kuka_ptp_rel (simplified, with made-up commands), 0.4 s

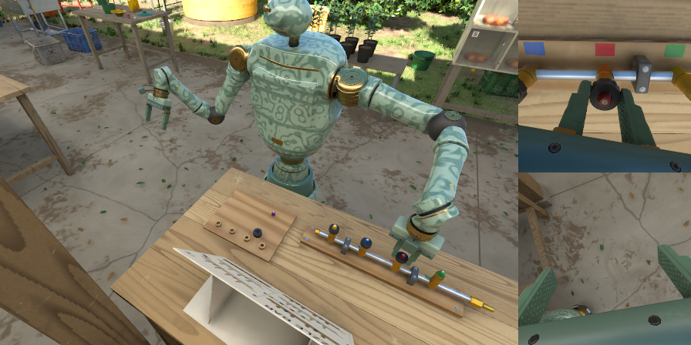R joints 23 19 44 118 132 165 77, 409 -501 143, 48 0 -88, 0 -100 0, 110. L joints 68 86 -72 82 117 -93 -162, 400 601 103, 1 0 -100, 9 100 0, 30. Torso joints 312. Base. Camera 967 521 791, -59 -45 -67, -60 80 0

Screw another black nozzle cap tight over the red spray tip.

L: PTP_REL {A1 0.00, A2 -0.03, A3 0.00, A4 0.14, A5 -0.26, A6 0.01, A7 1.00}
L: GRIP(44.4)
